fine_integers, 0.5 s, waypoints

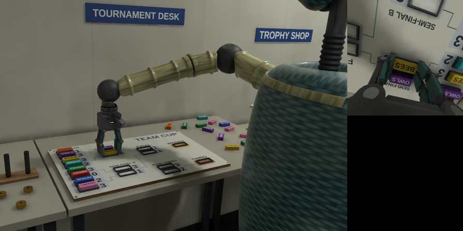R 789 100 26, 0 0 -100, 19 98 0, 55. Base. Camera -266 729 545, 71 -64 -29, -66 -75 5
78866,10020,2597,3062,31263,-1,5501,0,0,0

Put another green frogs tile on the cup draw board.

78885,10003,2473,3072,31267,19,7018,-9,1,2
